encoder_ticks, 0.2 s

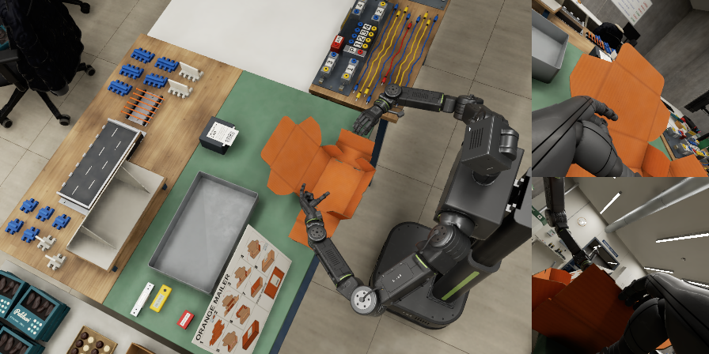R joints 9 44 -15 86 133 -64 -93, 473 -205 104, 23 73 -64, 19 61 77, 70, tips 13 -2 105, 18 80 105, 3 81 105, -11 81 102, -23 82 89. L joints 41 53 -63 93 145 -20 6, 542 111 140, -7 -99 -15, -98 4 21, 61, tips 13 11 103, 13 -89 103, 5 -37 63, -8 -34 56, -18 -32 51. Torso joints 783. Base. Camera 266 788 1853, 25 -34 -91, -90 -44 -8
2155,2549,1875,3031,3566,1317,993,70,13,-2,105,18,80,105,3,81,105,-11,81,102,-23,82,89,2513,2646,1326,3106,3696,1825,2114,61,13,11,103,13,-89,103,5,-37,63,-8,-34,56,-18,-32,51,783,0,0,2048

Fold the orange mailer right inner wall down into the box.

2077,2568,1907,3101,3576,1348,986,70,13,-2,105,18,80,105,3,81,105,-11,81,102,-23,81,89,2509,2642,1330,3099,3697,1821,2109,61,13,10,104,14,-89,103,5,-37,63,-8,-34,56,-18,-33,52,783,0,0,2048
